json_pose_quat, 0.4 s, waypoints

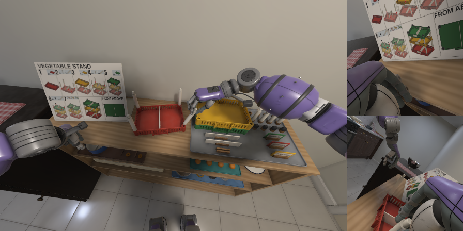R 442 -120 152, 3 38 -93, 7 92 38, 9, tips 15 32 124, 24 56 126, 7 57 125, -10 43 56. L 350 352 99, 0 0 -100, -76 -65 0, 27, tips 15 -26 124, 24 -68 125, 6 -67 125, -10 -41 66. Base. Head -4 50. Camera 107 -6 528, 64 -5 -76, -7 -100 0
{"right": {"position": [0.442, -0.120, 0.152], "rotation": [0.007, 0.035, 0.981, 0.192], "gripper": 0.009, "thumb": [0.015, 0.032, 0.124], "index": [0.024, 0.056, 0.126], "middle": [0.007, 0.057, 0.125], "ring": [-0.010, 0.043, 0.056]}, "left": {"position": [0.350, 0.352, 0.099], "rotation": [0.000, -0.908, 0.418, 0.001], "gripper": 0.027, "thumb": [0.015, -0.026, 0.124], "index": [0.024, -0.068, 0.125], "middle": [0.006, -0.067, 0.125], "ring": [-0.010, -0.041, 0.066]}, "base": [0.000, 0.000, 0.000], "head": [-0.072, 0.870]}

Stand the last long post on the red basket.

{"right": {"position": [0.443, -0.118, 0.148], "rotation": [-0.003, 0.032, 0.981, 0.192], "gripper": 0.000, "thumb": [0.018, 0.049, 0.118], "index": [0.022, 0.046, 0.122], "middle": [0.006, 0.051, 0.122], "ring": [-0.010, 0.042, 0.056]}, "left": {"thumb": [0.015, -0.025, 0.124], "index": [0.024, -0.067, 0.126], "ring": [-0.010, -0.040, 0.066]}, "head": [-0.071, 0.870]}
